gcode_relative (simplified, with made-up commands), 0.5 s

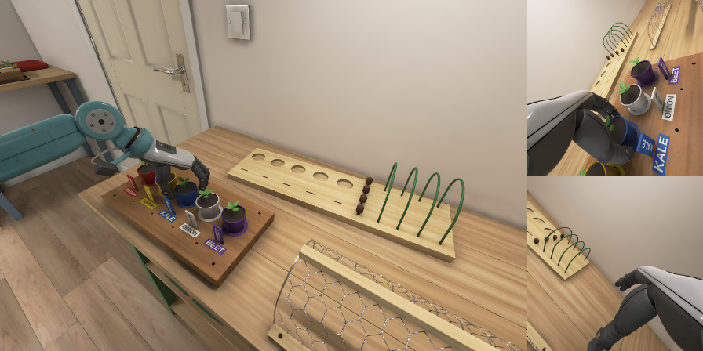R 502 -308 239, 0 0 -100, 100 0 0, 96, tips 15 -12 123, 21 106 124, 4 106 125. L 481 391 61, 3 -1 -100, -75 66 -3, 55, tips 15 -11 124, 24 -81 126, 6 -82 126. Base. Head 27 37. Camera 207 40 417, 70 37 -61, 46 -89 0

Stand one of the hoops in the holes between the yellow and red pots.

T2 G91 G1 X0.0 Y0.0 Z7.0 A0.0 B0.0 C0.0 S64.7
T2 M100 (index) 0.0 -1.0 0.0
